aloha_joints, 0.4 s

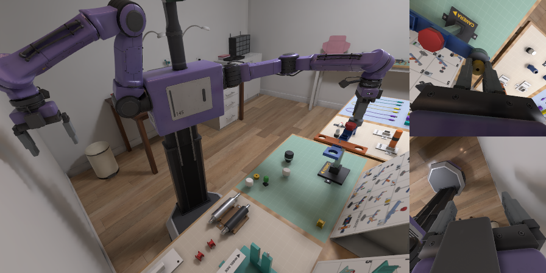R joints 170 -20 -71 128 41 -82 -55, 204 -487 397, 0 0 -100, 0 -100 0, 94. L joints 103 75 82 67 -48 -117 67, 495 593 266, 1 -3 -100, -60 80 -3, 24. Torso joints 788. Base. Camera 850 -295 682, -77 36 -53, 48 87 -10
[1.798, 1.317, 1.430, 1.167, -0.834, -2.045, 1.175, 0.26, 2.964, -0.350, -1.245, 2.230, 0.708, -1.427, -0.954, 1.00, 0.788, 0.000, 0.000, 0.000]

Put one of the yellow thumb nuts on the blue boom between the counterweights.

[1.710, 1.316, 1.542, 1.162, -0.847, -2.069, 0.154, 0.01, 2.964, -0.350, -1.245, 2.229, 0.708, -1.427, -0.954, 1.00, 0.788, 0.000, 0.000, 0.000]
